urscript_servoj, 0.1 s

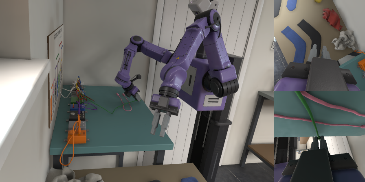R joints 115 41 45 116 -19 -114 72, 301 -234 854, -63 -28 -72, 41 -91 0, 10. L joints 162 -15 -27 124 16 -21 28, 467 445 993, 34 42 -84, 77 -64 -1, 20. Torso joints 685. Base. Camera 777 1058 1349, -32 -90 -31, -95 30 11
servoj([2.0103, 0.7233, 0.7897, 2.0314, -0.3263, -1.9919, 1.2571]) # right
rq_move(228) # right
servoj([2.8341, -0.2532, -0.4748, 2.1558, 0.2788, -0.3647, 0.4930]) # left
rq_move(200) # left
set_torso([0.685])
set_base([0.000, 0.000, 0.0000])

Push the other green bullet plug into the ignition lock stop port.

servoj([2.1479, 0.7634, 0.8453, 2.0490, -0.2567, -2.0201, 1.2992]) # right
rq_move(254) # right
servoj([2.8312, -0.2526, -0.4741, 2.1566, 0.2785, -0.3605, 0.4925]) # left
set_torso([0.686])
set_base([0.000, 0.000, 0.0001])
